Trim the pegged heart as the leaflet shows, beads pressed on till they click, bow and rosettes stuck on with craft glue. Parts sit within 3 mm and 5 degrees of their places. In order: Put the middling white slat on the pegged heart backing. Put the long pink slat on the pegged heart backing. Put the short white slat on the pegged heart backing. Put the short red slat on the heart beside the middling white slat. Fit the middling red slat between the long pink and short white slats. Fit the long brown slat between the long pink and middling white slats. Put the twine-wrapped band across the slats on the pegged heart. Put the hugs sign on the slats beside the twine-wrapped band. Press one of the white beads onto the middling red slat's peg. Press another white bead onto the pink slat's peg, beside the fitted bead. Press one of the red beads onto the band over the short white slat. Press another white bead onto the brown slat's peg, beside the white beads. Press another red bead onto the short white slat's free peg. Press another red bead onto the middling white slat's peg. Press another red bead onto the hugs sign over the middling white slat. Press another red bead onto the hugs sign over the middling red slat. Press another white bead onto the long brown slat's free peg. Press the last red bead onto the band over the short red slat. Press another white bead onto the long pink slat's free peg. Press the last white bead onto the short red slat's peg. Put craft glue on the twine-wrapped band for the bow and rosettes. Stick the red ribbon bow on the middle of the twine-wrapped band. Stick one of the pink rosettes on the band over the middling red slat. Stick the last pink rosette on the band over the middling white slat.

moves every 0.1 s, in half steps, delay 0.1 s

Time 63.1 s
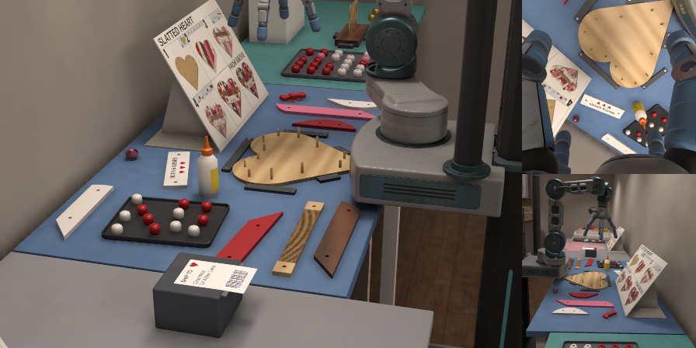C524 R507617711500600500474500404160t500407658i593500658m500593658r407500658e571561715

R488506493500508500500t500512500i488500500m500488500r512500500e501506453
R481512484500512500500e500512442
R474514479500518500500t500511500i489500500m500489500r511500500e492516428
R465518473502524501500t500511499i490500499m500490499r510500499e483520403
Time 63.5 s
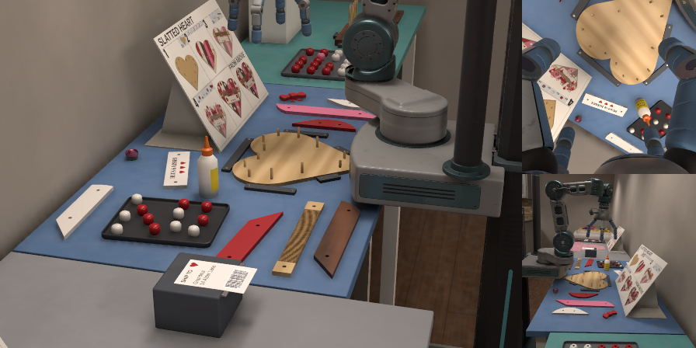C524 R504620709500600499467499406146t500418658i583500658m500583658r417500658e571562707

R458520466503528499500t500511500i489500500m500489500r511500500e474520388
R444530452503540499500t500511500i489500500m500489500r511500500e458508410
R430536438502554501500t500512500i489500500m500489500r511500500e438494439
R411546432504564501500t500512500i489500500m500489500r511500500
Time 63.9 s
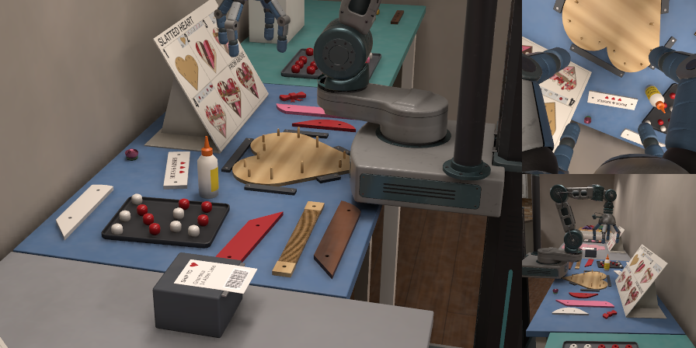C524 R493626701501600499445500417120t500431658i570500658m500570658r430500658e564565689

R403558431502566501500t500512500i489500500m500489500r511500500
R402560428502566501500t500505500i489500500m500489500r511500500
R403558429501566503500t500505500i495500500m500496500r504500500
R403558429501566503500i495500500m500495500r505500500
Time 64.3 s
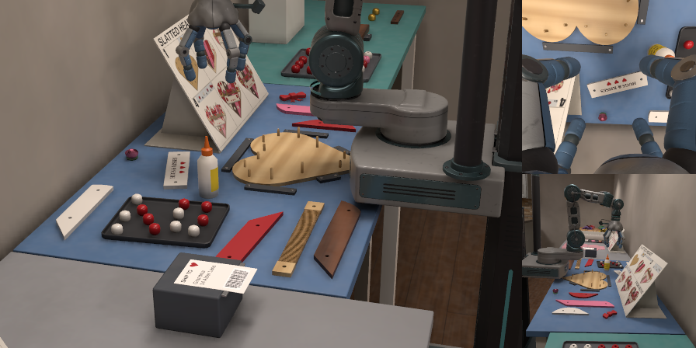C524 R473637687501600500413501451096t500443658i558500658m500558658r442500658e546562682

R403560429501566503500t500505499i495500499m500495499r505500499
R403560429501566503500t500501500i498500500m500498500r502500500
R402560428501564503500i499500500m500499500r501500500
R402558428499564504500
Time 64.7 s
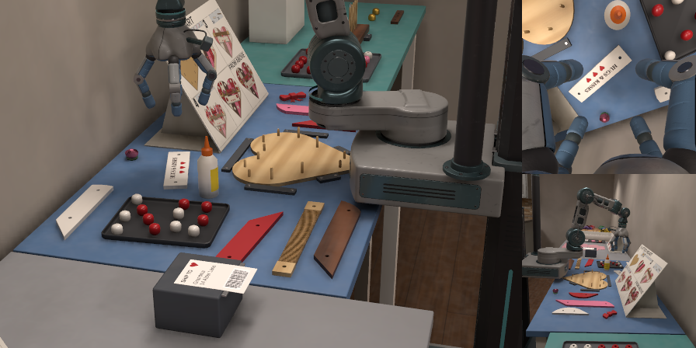C524 R453649672501600500400501497089t500447657i554500657m500554657r446500657e524563674

R403560429499566504500
R403560429501566503500
R403560429501566503500
R402560428500566504500
